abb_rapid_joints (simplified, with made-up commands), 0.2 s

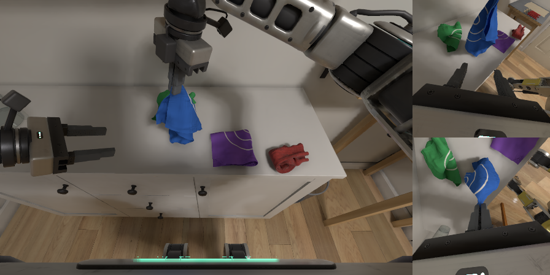R joints 83 8 -70 85 86 -94 123, 433 72 1036, -2 27 -96, -74 -65 -17, 3. L joints 80 102 -105 135 119 -24 -55, 334 236 961, 46 -68 -57, -83 -56 -1, 60. Torso joints 422. Base. Head 0 54. Camera 113 0 1285, 58 0 -81, 0 -100 0
T_ROB_R: MoveAbsJ [83.4,7.7,-69.8,85.3,86.4,-93.7,123.5], v10, fine, tool0;
T_ROB_R: g_MoveTo 2.6;
T_ROB_L: MoveAbsJ [79.8,102.1,-104.8,134.7,118.9,-24.4,-55.4], v10, fine, tool0;
T_ROB_L: g_MoveTo 60.4;
Set_torso [422.5];
Set_base [0.0,0.0,0.0];
Set_head [0.0,54.3];

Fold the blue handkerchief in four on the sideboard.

T_ROB_R: g_MoveTo 0.0;
T_ROB_L: MoveAbsJ [74.0,98.1,-101.5,137.4,99.4,-15.7,-33.4], v150, fine, tool0;
T_ROB_L: g_MoveTo 42.4;
